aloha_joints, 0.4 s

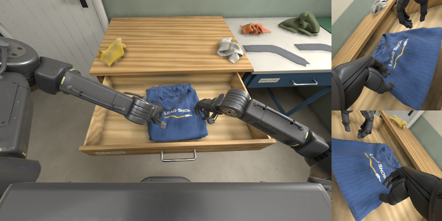R joints 30 55 -48 129 44 -71 30, 418 -161 132, -8 -5 -100, 86 51 -9, 22, tips 13 22 104, 18 57 105, 3 57 105, -11 57 102, -23 58 92. L joints 96 29 -123 128 39 -62 96, 397 38 132, -9 4 -100, -92 38 10, 21, tips 13 -24 104, 17 -57 105, 4 -57 105, -11 -56 102, -23 -58 92. Torso joints 663. Base. Head 0 57. Camera 122 -1 639, 54 0 -84, 0 -100 0
[1.676, 0.505, -2.149, 2.240, 0.679, -1.081, 1.677, 0.26, 0.013, -0.024, 0.104, 0.017, -0.057, 0.105, 0.004, -0.057, 0.105, -0.011, -0.056, 0.102, -0.023, -0.058, 0.092, 0.530, 0.963, -0.845, 2.255, 0.764, -1.246, 0.523, 0.28, 0.013, 0.022, 0.104, 0.018, 0.057, 0.105, 0.003, 0.057, 0.105, -0.011, 0.057, 0.102, -0.023, 0.058, 0.092, 0.663, 0.000, 0.000, 0.000, 0.000, 1.000]

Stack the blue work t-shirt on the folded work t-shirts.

[1.705, 0.537, -2.162, 2.097, 0.659, -0.885, 1.527, 0.28, 0.013, -0.022, 0.105, 0.017, -0.057, 0.105, 0.004, -0.057, 0.105, -0.011, -0.057, 0.102, -0.023, -0.058, 0.092, 0.648, 0.849, -0.842, 2.003, 0.804, -1.118, 0.372, 0.28, 0.013, 0.022, 0.104, 0.018, 0.057, 0.105, 0.003, 0.057, 0.105, -0.011, 0.057, 0.102, -0.023, 0.059, 0.092, 0.665, 0.000, 0.000, 0.000, 0.000, 1.000]
